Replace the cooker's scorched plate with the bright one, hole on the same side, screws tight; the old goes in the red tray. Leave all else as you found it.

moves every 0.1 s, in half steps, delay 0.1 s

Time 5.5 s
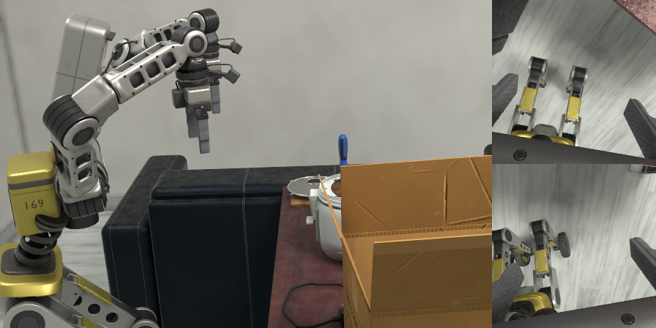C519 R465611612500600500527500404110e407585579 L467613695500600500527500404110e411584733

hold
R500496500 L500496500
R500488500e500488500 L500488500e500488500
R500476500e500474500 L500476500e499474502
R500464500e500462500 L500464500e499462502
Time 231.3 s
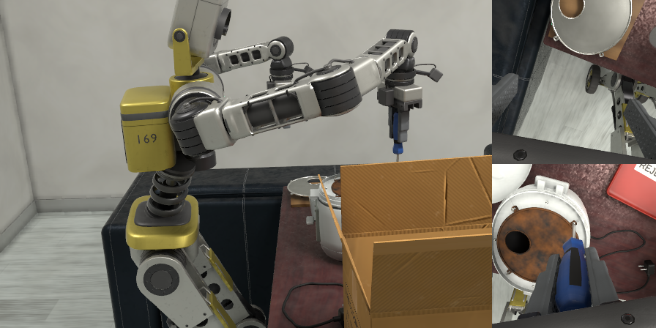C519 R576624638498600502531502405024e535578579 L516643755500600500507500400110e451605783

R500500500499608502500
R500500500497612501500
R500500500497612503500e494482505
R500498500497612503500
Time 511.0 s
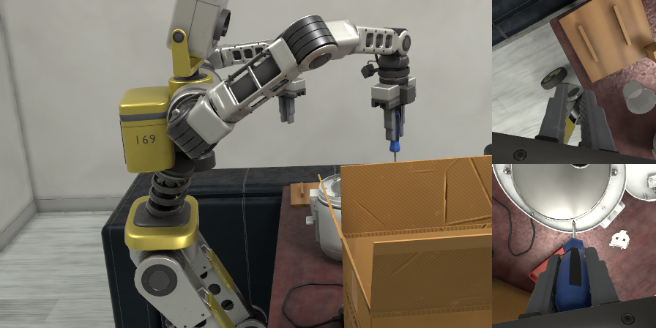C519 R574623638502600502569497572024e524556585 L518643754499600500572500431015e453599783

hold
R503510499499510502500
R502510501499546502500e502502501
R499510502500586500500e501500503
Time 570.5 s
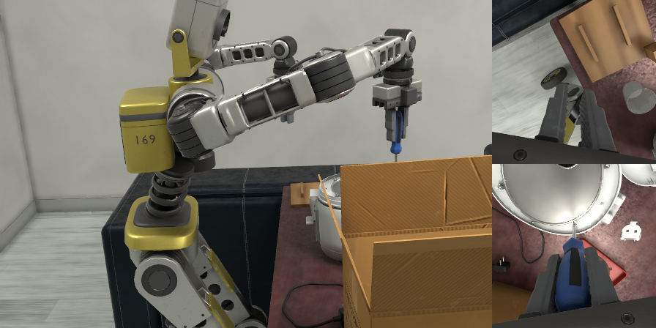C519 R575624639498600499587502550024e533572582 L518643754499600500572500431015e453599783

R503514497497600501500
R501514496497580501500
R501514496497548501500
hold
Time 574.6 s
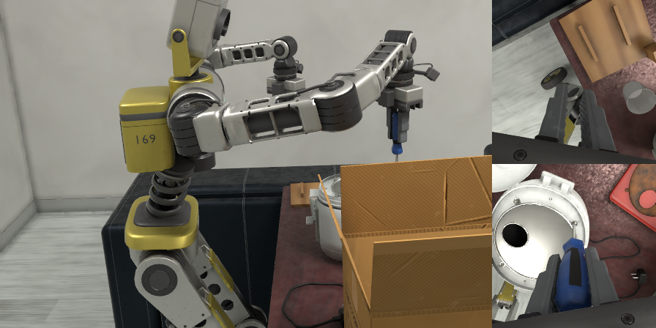C519 R576624637499600503549503413024e535586578 L518643754499600500572500431015e453599783

hold
hold
R503514499499514502500
R504514501497526503500
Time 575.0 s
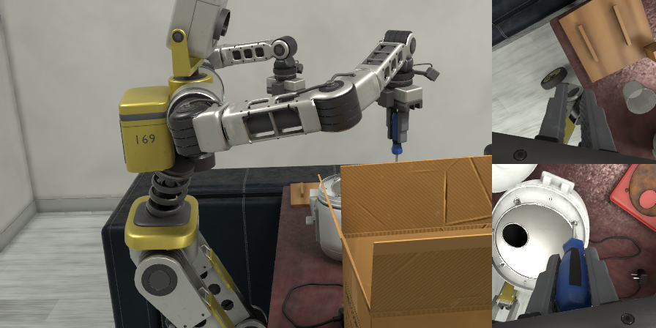C519 R576624637500600504549504413024e535586578 L518643754499600500572500431015e453599783

R500514508492520500500e503492516
R496514513487512496500e502488520
R496514511489520496500
R501514503496532499500
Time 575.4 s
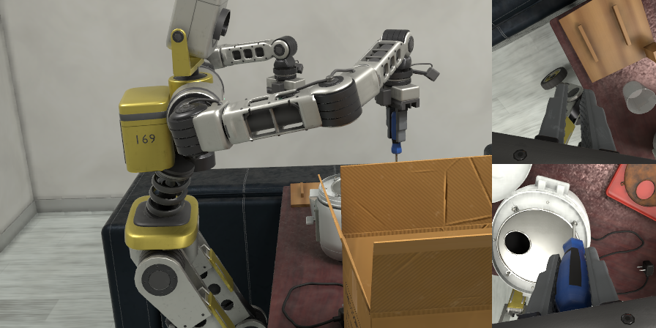C519 R575624639501600499538499407024e536584581 L518643754499600500572500431015e453599783

R505514491508526502500
R505512483513516504500
R504514487510526503500
R501514496502542501500
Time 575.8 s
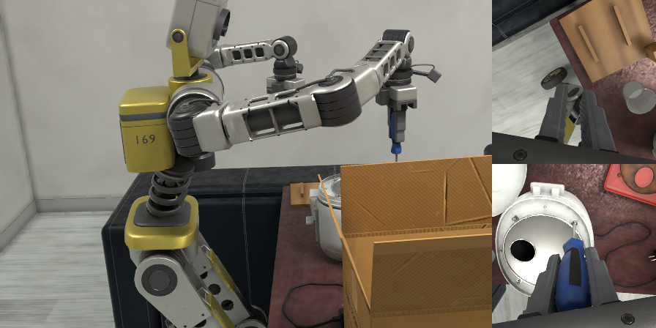C519 R576624638500600502522502402024e535584579 L518643754499600500572500431015e453599783

R500514508492534500500
R502514515485518500500
R503514511489522501500
R502514501497532501500
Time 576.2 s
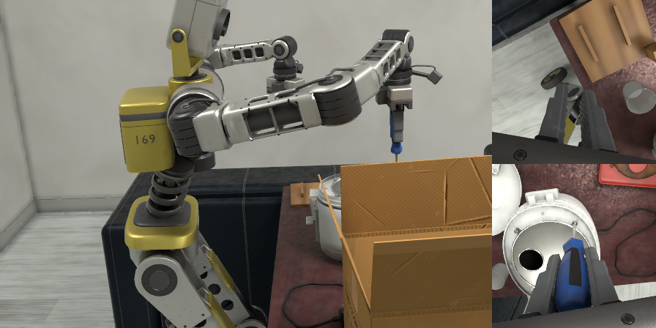C519 R576624639500600498501498400024e536583581 L518643754499600500572500431015e453599783

R501514490508526500500
R499514483513516498500
R498514487511528499500
R499514496502542501500
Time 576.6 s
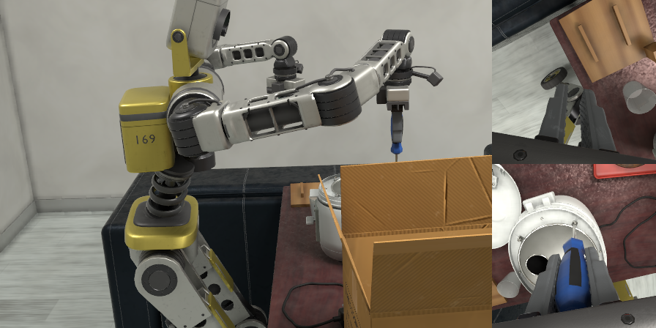C519 R575624638500600502485502401024e535584579 L518643754499600500572500431015e453599783

R504514508491532503500
R506514514486518506500
R505514510490524505500
R502514501497534501500
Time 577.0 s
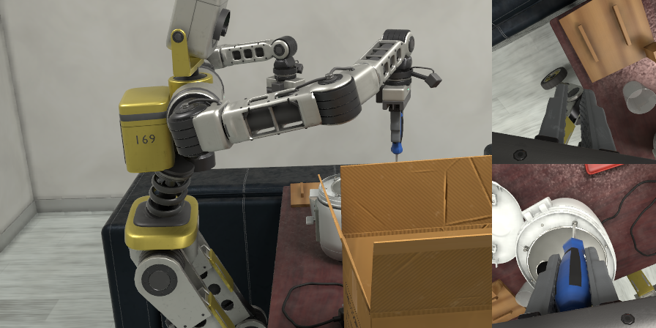C519 R576624639499600497464497407024e536583583 L518643754499600500572500431015e453599783

R499514489507526498500
R495514484512516495500
R495514488508528494500
R497514497501542498500
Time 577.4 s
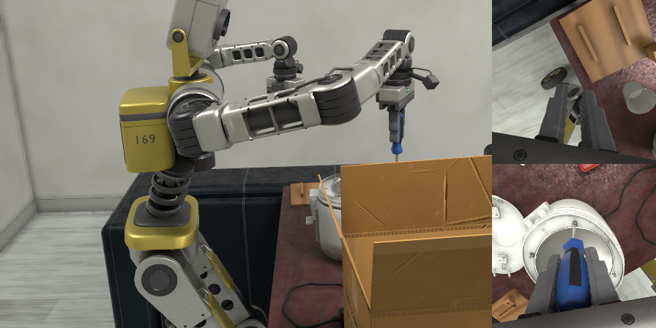C519 R575624637501600503449503414024e535583577 L518643754499600500572500431015e453599783

R506514506494534506500
R512514510489518509500
R510514507491522508500
R504514501497534503500
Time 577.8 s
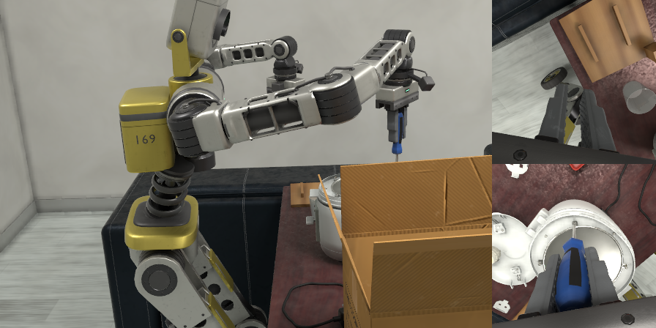C519 R576624638499600499434498425024e536583581 L518643754499600500572500431015e453599783

R496514492506528495500
R489514488509516490500
R490514491507528492500e490496465
R499514497501542498500e495492490
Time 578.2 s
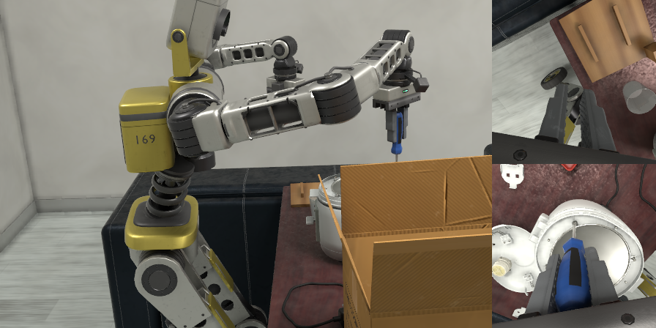C519 R575624637502600502421503439024e534582577 L518643754499600500572500431015e453599783

R509514505496534507500e506500521
R515512507492516512500
R511512505495514509500
R504512501499522504500
